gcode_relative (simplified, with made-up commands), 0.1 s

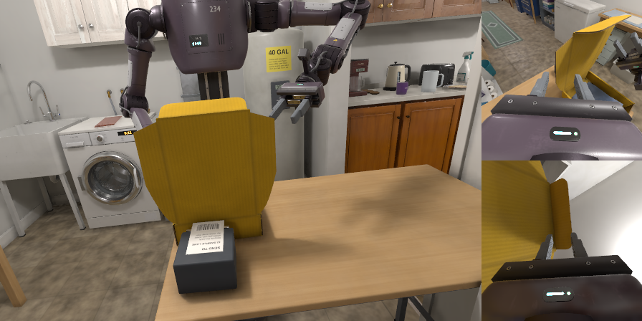R 508 -95 297, 67 46 58, -65 -1 76, 36. L 530 161 296, 64 -64 -42, -71 -70 -1, 51. Base. Camera 1169 -1 436, -93 7 -35, 10 99 -8

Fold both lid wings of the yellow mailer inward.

T1 G91 G1 X-1.1 Y-4.9 Z-0.6 A1.4 B3.3 C0.5 S35.7
